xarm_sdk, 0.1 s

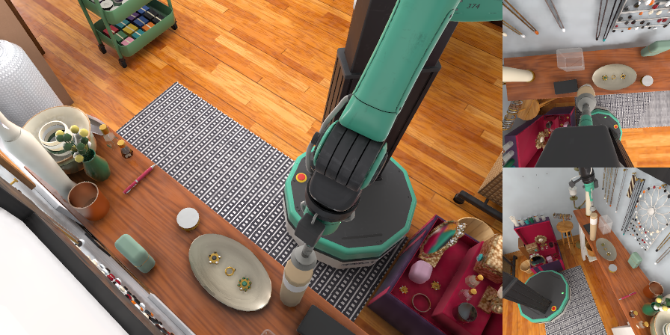R 491 -359 285, 14 -12 -98, -70 -71 -2, 40. Camera 662 -446 918, -49 2 -87, 9 100 -3
arm.set_servo_cartesian([490.7, -358.5, 285.5, -179.1, -10.8, -44.8])
arm.set_gripper_position(850)

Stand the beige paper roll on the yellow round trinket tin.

arm.set_servo_cartesian([496.3, -361.3, 261.6, -179.1, -11.0, -44.7])
